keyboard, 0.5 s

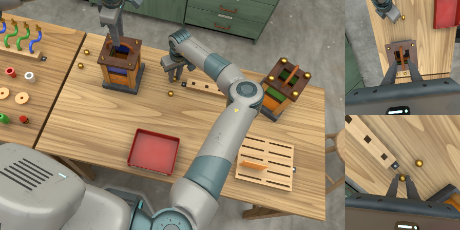R 87 1035 633, 0 100 0, -89 0 -45, 24. L -136 783 638, 0 100 0, -19 0 -98, 37. Base. Camera 1053, 7 91 40, 100 -8 0

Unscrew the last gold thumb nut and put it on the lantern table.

R> x24 L> a1 f1 w1
